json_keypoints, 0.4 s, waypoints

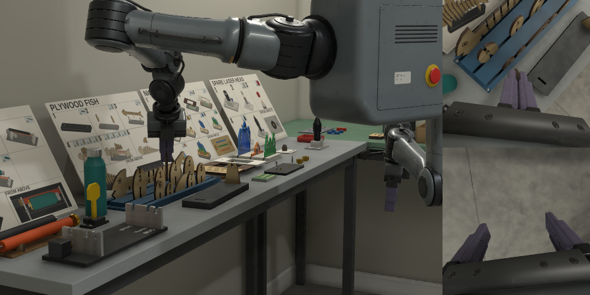R 324 -431 812, 9 -1 -100, 60 -80 6, 94. L 505 231 999, 41 -23 -88, -50 -87 0, 6. Base. Camera -1063 1220 1321, 79 -59 -16, -60 -80 -1
{"right": {"points": [313.5, -429.1, 931.4, 289.9, -385.0, 808.3, 358.2, -476.0, 815.4]}, "left": {"points": [455.5, 259.1, 1104.8, 498.4, 220.1, 999.0, 511.1, 242.3, 999.0]}, "base": [0.0, 0.0, 0.000]}

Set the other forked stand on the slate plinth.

{"right": {"points": [313.2, -429.0, 932.8, 289.6, -384.9, 809.7, 357.9, -475.9, 816.8]}, "left": {"points": [432.1, 193.9, 1104.7, 488.8, 183.1, 999.0, 489.0, 203.1, 999.0]}, "base": [0.0, -0.1, 0.000]}
